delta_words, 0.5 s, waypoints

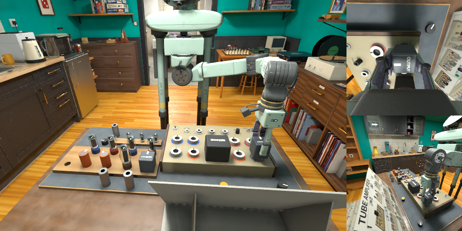R 290 393 498, 0 100 0, -8 0 -100, 49. Base. Camera 514, -1 48 88, 100 2 0

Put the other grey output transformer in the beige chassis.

R up 7 tipaway 0 open 11 B500499500
